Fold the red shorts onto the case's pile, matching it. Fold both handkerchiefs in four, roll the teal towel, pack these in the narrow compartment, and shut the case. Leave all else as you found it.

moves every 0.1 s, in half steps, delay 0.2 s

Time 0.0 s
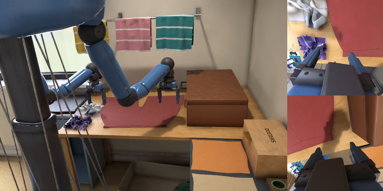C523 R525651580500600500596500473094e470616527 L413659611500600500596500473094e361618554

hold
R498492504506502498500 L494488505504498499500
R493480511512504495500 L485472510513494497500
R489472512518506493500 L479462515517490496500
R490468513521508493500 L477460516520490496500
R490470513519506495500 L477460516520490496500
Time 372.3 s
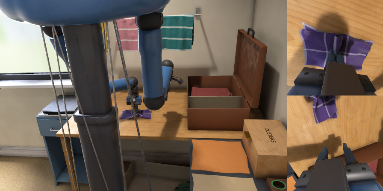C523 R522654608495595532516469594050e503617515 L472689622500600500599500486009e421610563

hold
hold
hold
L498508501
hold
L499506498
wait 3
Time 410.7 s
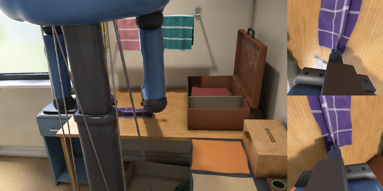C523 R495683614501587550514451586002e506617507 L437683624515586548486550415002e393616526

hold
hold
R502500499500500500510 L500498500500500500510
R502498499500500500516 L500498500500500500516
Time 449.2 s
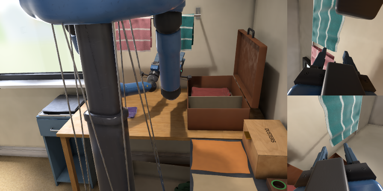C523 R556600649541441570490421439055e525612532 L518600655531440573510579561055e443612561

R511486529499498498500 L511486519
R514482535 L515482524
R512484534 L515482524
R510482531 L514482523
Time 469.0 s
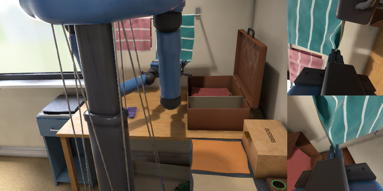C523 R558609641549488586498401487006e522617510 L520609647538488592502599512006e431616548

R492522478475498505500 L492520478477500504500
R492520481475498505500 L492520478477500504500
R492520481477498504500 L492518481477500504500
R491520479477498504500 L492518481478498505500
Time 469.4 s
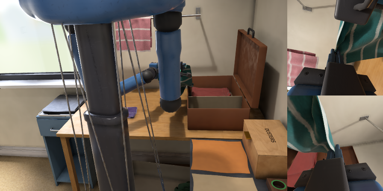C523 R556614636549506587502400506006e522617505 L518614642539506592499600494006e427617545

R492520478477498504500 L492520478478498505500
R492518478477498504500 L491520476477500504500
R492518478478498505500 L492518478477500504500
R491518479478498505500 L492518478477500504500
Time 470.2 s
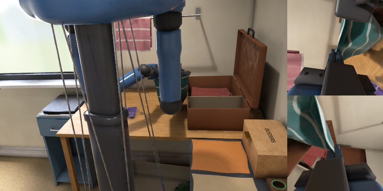C523 R552622627544538581506408540006e522617501 L514622632537539584494592461006e425617544

R487524472475498505500 L487526472475498505500
R486526470475498505500 L486526470475498505500
R484528469477498506500 L483526470475498505500
R483528467475498508500 L482528468477498506500
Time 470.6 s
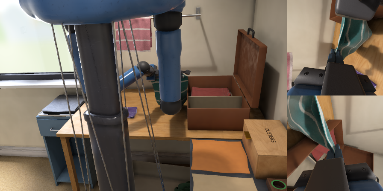C523 R549628620542554573508417556006e522617500 L512628626534555576491583444006e425617544

R482528468475498508500 L482528468477498506500
R483526470477498506500 L484526469475498505500
R486524470478498505500 L486524470475500505490
R490516482484498503500 L490516482485500504500
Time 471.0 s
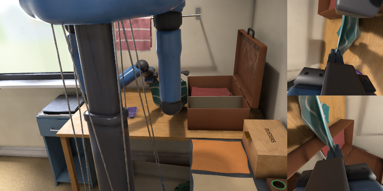C523 R545634613537568563511429570006e522617500 L508634619531569565489571430006e424617543

hold
L500500500
hold
hold
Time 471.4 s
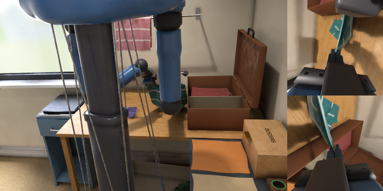C523 R544637610535574557512436576006e522617501 L506637616529575559488564424006e424617543

hold
hold
hold
hold
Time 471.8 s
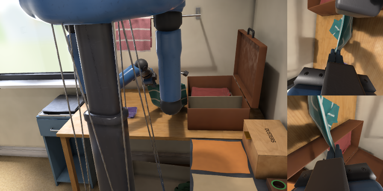C523 R544637610536574557512436576006e522617501 L506637616529575559488564424006e424617543

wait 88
R500476513506500501500 L500478513504500499500
R500454526510500500500 L499454527509500498500
R500448531512500498500 L498446533512500498500
R498446533513500497500 L500448531512500498500
R499446530513500497500 L500446531513498497500
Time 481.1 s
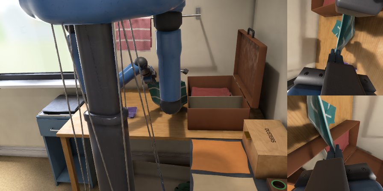C523 R544630614536571560512432573006e522617505 L506630620530572562488568427006e426617544

R499446530512500498500 L499446530513498497500
R499446530512500498500 L499448530512500498500
R499448530514500498500 L500448531512500498500
R500448531514500498500 L500448531512500498500
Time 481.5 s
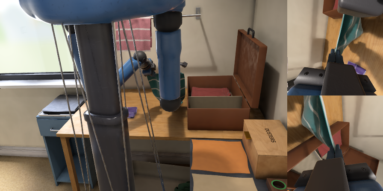C523 R544619621537565567510426566006e522617511 L506619627531566569490574434006e429617547

R500448531512500498500 L500446531513500497500
R500446531512500498500 L499446530514500498500
R499448530512500498500 L499448530513500500500
R499448530512500498500 L499448530512500498500
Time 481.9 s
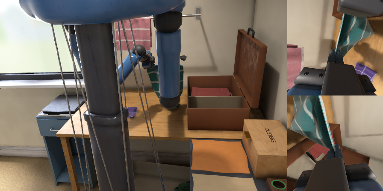C523 R543607628538558573510420559006e522616518 L506607634532559575491580441006e434616551

R499450530512500498500 L500448531510500497500
R499450530512500498500 L499450530512500498500
R499450530510500497500 L499452530512500498500
R500450531510500497500 L500452528512500498500
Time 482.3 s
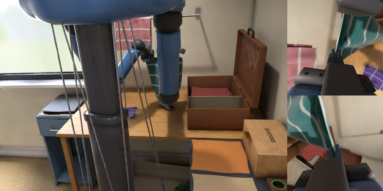C523 R543596634538551577509415552006e521614526 L506596641532552579492585448006e438615555

R501450530512500498500 L500450531510498497500
R500450528512500498500 L500450531510498497500
R499450530512500498500 L500450528512500498500
R499450530512500498500 L499450530512500498500
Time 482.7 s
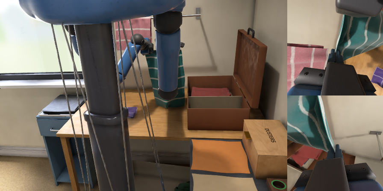C523 R543585641539544581507411545006e521611534 L505585647532545583494589455005e443613560

R499452530512500498500 L499450530512500498500
R499452530512500498500 L499450530512500498500
R499454527509500498500 L499454527509500498500
R500470516506500498500 L498472517506500498500
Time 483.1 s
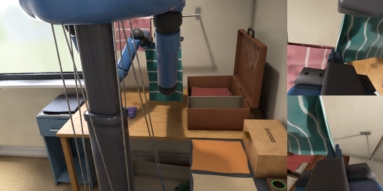C523 R543574648540536584506407537006e521608542 L505574654533537587494593463005e447610566

R499490506 L499490506503500500500
hold
R500498497
hold
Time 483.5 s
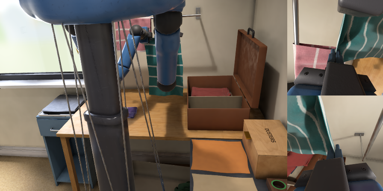C523 R543569651540533586505406534006e521607545 L505569657533534588495594466005e448609568

hold
hold
hold
hold
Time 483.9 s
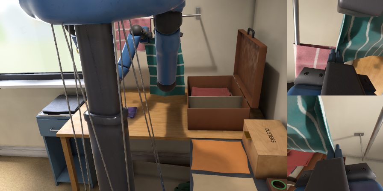C523 R543569651540533586505406533006e521607545 L505569657533534588495594466005e448609568

hold
hold
hold
hold
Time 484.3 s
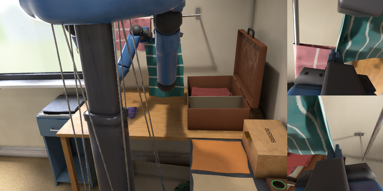C523 R543569651540533586505406533006e521607545 L505569657533534588495594466005e448609568

hold
hold
hold
hold
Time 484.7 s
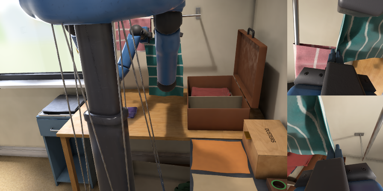C523 R543569651540533586505406533006e521607545 L505569657533534588495594466005e448609568

hold
hold
hold
hold
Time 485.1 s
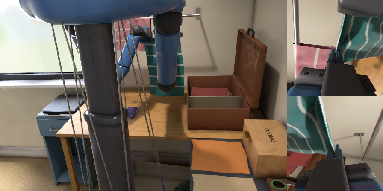C523 R543569651540533586505406533006e521607545 L505569657533534588495594466005e448609568

hold
hold
hold
hold
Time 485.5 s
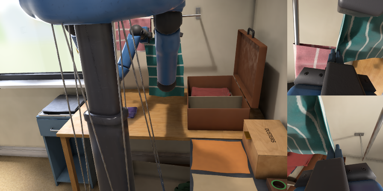C523 R543569651540533586505406533006e521607545 L505569657533534588495594466005e448609568

hold
hold
hold
hold
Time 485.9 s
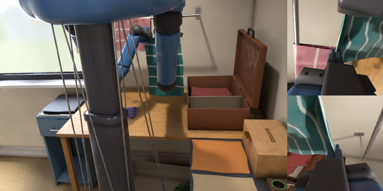C523 R543569651540533586505406533006e521607545 L505569657533534588495594466005e448609568

hold
hold
hold
hold
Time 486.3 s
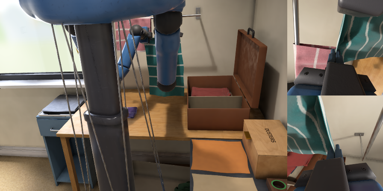C523 R543569651540533586505406533006e521607545 L505569657533534588495594466005e448609568

hold
hold
hold
R497514505496500501500 L497514505496500501500
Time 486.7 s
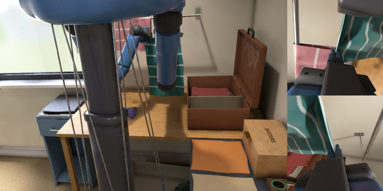C523 R543569651540533586505406533006e521607545 L505569657533534588495594466005e448609568

R493530514491498502500 L493530511493500501500
R492536515491498502500 L493534514490500500500
R492534512491500502500 L492534512490500500500
R489534506488500502500 L491534505491500502500
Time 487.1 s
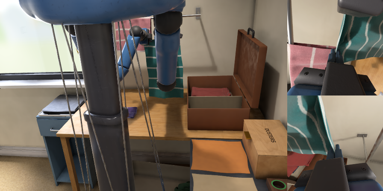C523 R542575653539538584506408539006e521607545 L504575659533539586494592461005e447609568

R489532499488500502500 L490534498490500503500
R490532488488500502500 L491532489488500502500
R491532479487500503500 L491532479487500500500
R490532472487500503500 L489532471486500502500
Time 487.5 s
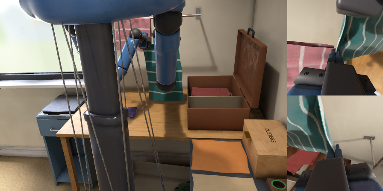C523 R540582653539545581507411546006e520607544 L502582659533545583493589454005e444610567

R488534466487500503500 L489534465485500504500
R489534462484500503500 L489534462485500504500
R491532461484500503500 L491534461486500502500
R491532461486500502500 L491530461486500502500
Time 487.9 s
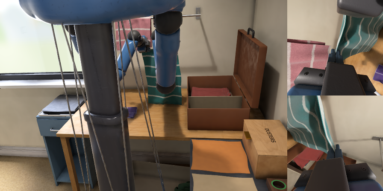C523 R537590646538554575509417555006e519609540 L500590652531555578491583445005e442612563

R490534459486500502500 L491532461487500503500
R492532460487500503500 L492532460487500503500
R492532460487500503500 L492534460486500502500
R492532460487500503500 L492532460486500502500
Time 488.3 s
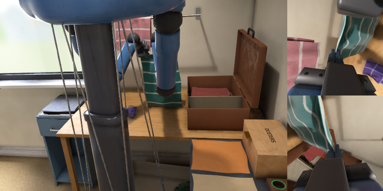C523 R535597637537562569510423563006e519611535 L498597643531563572490577437005e438614559

R494534458488500502500 L492532460487500503500
R494532458488500502500 L494532458488500502500
R492532460486500502500 L494534458487502503500
R492532460486500502500 L492532460487502503500
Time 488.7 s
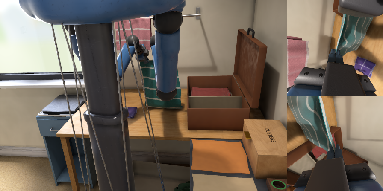C523 R534604628536569563511430570006e519613528 L497604634530570565489570430003e435615554

R492532460487500503500 L492532460487500503500
R494532458487500503500 L494532458488500502500
R494532458488500502500 L494532458487500500500
R494532458488500502500 L493532457486500502500
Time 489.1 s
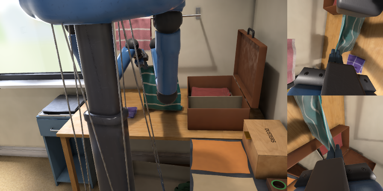C523 R533611619534575556512437577006e520615522 L495611625529576558488563424003e431616550

R494532458486500502500 L491532458487500503500
R492532460486500502500 L492532460487500503500
R492532460487500503500 L494532458486500502500
R492532460487500503500 L494532458486500502500
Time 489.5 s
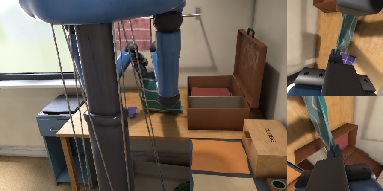C523 R531619610533581548513445583006e520616516 L494618616528582551487555418003e426617546

R494532458487500503500 L492532460487500503500
R492532460488500502500 L492532460487500503500
R492534460488502502500 L494534461487500503500
R494534461486502502500 L494536461487500503500
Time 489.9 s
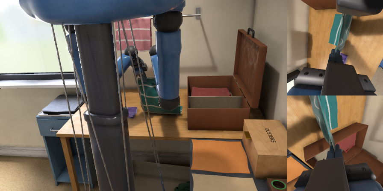C523 R530626601532586541514453587006e521617509 L492626607526587542486547413003e422617542

R495534463486500502500 L494534461487500500500
R493536464487500503500 L493536464487500500500
R493538464488500502500 L493536464487500503500
R493538464488500502500 L495538463487502503500
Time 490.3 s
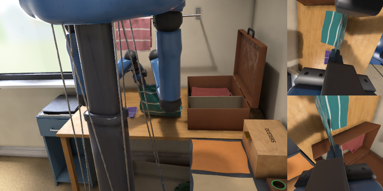C523 R528635591531590531515463592006e522617503 L491635597525591533486537408003e417617539

R493536464488500502500 L495538463488500502500
R495538463487500503500 L493538464487500500500
R493536464487500503500 L493536464487500500500
R493536464488500502500 L493536464487500503500
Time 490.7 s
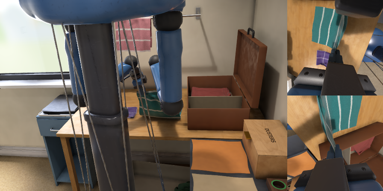C523 R527643583529593522515472595006e523617497 L489643589524594524485528405003e412617536

R495538465488500502500 L495536465487500503500
R495538465488500502500 L495536465487500503500
R493536464488500502500 L493538464488500502500
R495536463487500503500 L493536464487500500500
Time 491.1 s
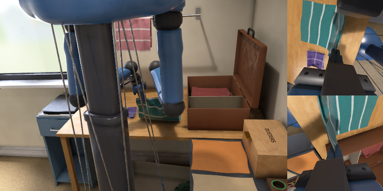C523 R526651576528595515516480597006e524616492 L488650582522596517485520403003e409616535

R493536464487500503500 L493536464486500502500
R493536464488500502500 L493536464487500503500
R493536464488500502500 L495536463488502502500
R493536464487500503500 L495536463488500502500
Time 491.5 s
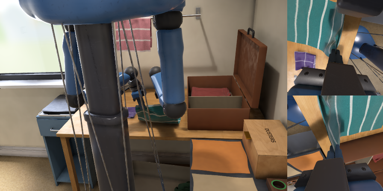C523 R525659568527596506516489598006e525616487 L487659574520598508485511402003e405615533

R495534465488500502500 L493534467488500502500
R496520480494500502500 L496520480
L499506493497500500500
R500500500
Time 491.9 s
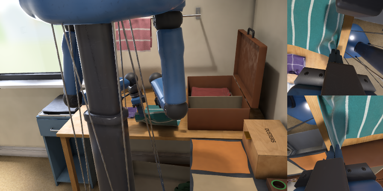C523 R523665562526597499516497599006e526615484 L486665568520598501484504401003e403615533

hold
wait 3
R500500500 L500500500
Re500488500 L500502500e500488500
R500502500e500476500 Le499476498
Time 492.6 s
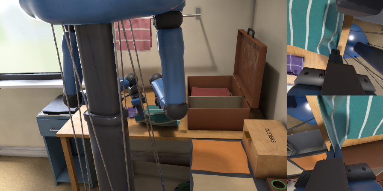C523 R523666562525597499516497599006e526615484 L486666567520598500485504401003e403615533

R500502500e500468500 Le499468498
Re500466500 Le499466498
Re500466500 L500500500e500466500
Re500468500 Le500468500
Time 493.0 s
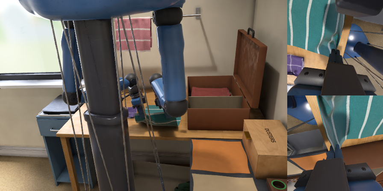C523 R524666562525597499516497599006e526609484 L486666568520598500485503401003e403609533

R500498500e500472500 L500498500e500472500
Re500480500 Le500480500
R500498500
hold
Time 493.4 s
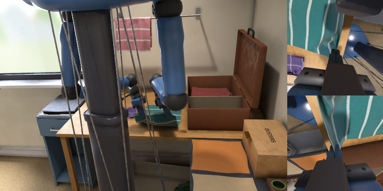C523 R524666562525597499516497599006e526603484 L486666568519598500485503401003e403602533

hold
hold
R501508494492500499500 L499506496491500502500
R498516488483500501500 L498516488481500503500
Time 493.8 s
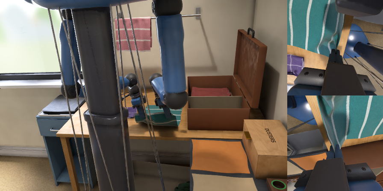C523 R524666562525597499516497599006e526603484 L486666568520598500485504401003e403602533

R498518488480498504500 L500520487478500502500
R498518488480498504500 L498518488480500504500
R498518488480500504500 L498516488480500504500
R497518487480500504500 L497518487480500504500
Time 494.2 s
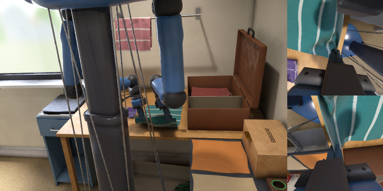C523 R523670559524596486515511598006e524604490 L486670565518598487485489402003e407603533

R497516487481500503500 L497518487480500504500
R497516487481500503500 L498516488480500504500
R498516491481500503500 L497516490480500504500
R499516493478500502500 L498516491480500504500
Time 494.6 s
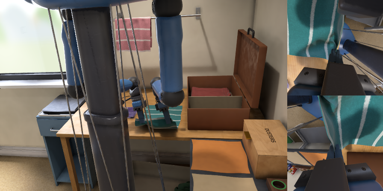C523 R523674556521593470515527595006e523604495 L485674562515594470485472405003e411604535

R499514496478500502500 L499514496480500504500
R500514500480500504500 L500512500480500504500
R501512502480500504500 L500512503480500504500
R501510504481500503500 L501512504481500503500
